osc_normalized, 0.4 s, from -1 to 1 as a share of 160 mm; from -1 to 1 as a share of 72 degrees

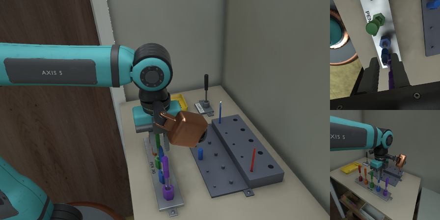R 423 -57 140, -1 0 -100, 100 -3 -1, 21. Camera 363 -569 597, 13 82 -56, 97 -21 -8

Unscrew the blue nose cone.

[-0.003, 0.000, -0.018, -0.002, -0.001, 0.000, 0.62]
